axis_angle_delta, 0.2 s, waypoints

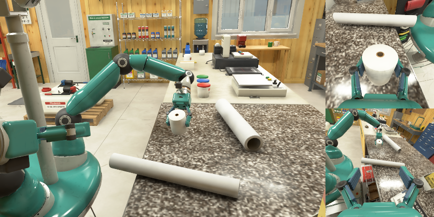R 350 -314 290, 33 89 -31, 94 -27 23, 96. L 531 185 83, -13 -79 -60, -98 20 -6, 67. Camera 584 -705 491, -12 93 -36, 99 11 -3

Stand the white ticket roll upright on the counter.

right position: 0.0 0.0 0.0
left position: 0.9 -0.4 -0.3; rotation: -0.78 0.24 0.57 8.7; gripper: 5.8
